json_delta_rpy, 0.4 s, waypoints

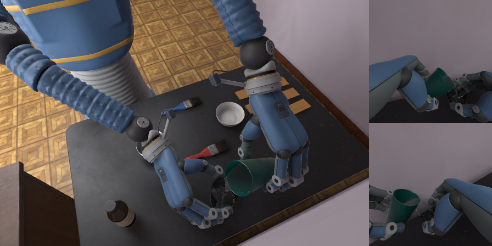R 967 240 74, 41 78 -47, 89 -47 0, 71, tips 27 25 198, 37 121 199, 7 122 200, -22 117 193. L 965 341 146, 26 -24 -94, -96 -16 -22, 69, tips 27 -26 198, 36 -121 200, 7 -120 200, -22 -115 193. Camera 1093 90 722, -52 19 -83, 39 92 -4

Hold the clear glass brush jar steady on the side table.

{"right": {"position": {"x": 0.1, "y": -0.9, "z": -0.2}, "rotation": {"roll": 0.0, "pitch": 0.0, "yaw": -0.1}, "grip": 0.37, "thumb": {"thumb_x": 0.4, "thumb_y": 22.3, "thumb_z": -3.2}, "index": {"index_x": -0.1, "index_y": -12.3, "index_z": -1.9}, "middle": {"middle_x": 0.2, "middle_y": -8.1, "middle_z": -2.2}, "ring": {"ring_x": 0.1, "ring_y": -1.4, "ring_z": -0.5}}, "left": {"position": {"x": -0.3, "y": -1.0, "z": 3.6}, "rotation": {"roll": 3.6, "pitch": 0.4, "yaw": -0.1}, "grip": 0.35, "thumb": {"thumb_x": 1.6, "thumb_y": -23.2, "thumb_z": -3.1}, "index": {"index_x": 0.1, "index_y": 12.2, "index_z": -2.6}, "middle": {"middle_x": 0.3, "middle_y": 8.0, "middle_z": -1.9}, "ring": {"ring_x": 0.2, "ring_y": 1.7, "ring_z": -0.7}}}
